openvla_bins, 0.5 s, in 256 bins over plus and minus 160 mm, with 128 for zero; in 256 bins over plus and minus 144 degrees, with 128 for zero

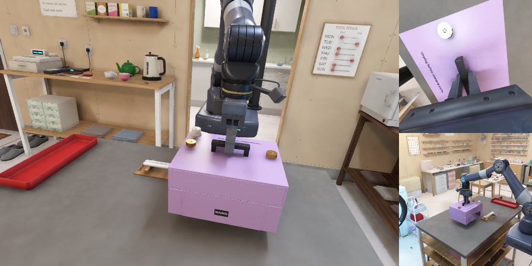R 71 31 528, -6 91 40, -19 38 -90, 16. Base. Camera 1290, 6 -92 -39

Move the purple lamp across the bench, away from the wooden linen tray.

172 109 191 128 128 128 16 128 128 128
